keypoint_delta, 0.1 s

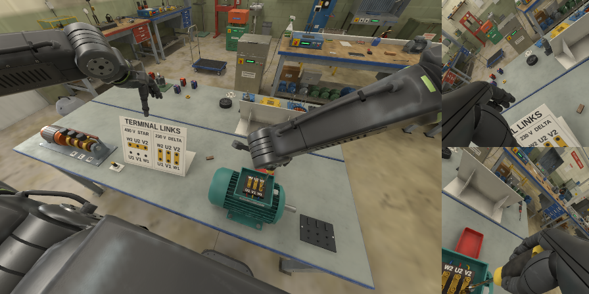R 158 396 258, 8 100 -3, 66 -3 75, 23, tips 13 28 105, 18 61 105, 4 64 104, -10 59 102, -23 60 92. L -218 276 412, 0 100 0, -12 0 -99, 81, tips 13 10 103, 18 -89 104, 3 -90 105, -11 -90 102, -24 -88 86. Base. Camera 802, 0 77 64, 100 0 0

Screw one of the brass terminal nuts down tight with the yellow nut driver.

R503497489525501515478501505t504527489i499484496m501491497l500501500 L501499498501500501501500501 B500500500
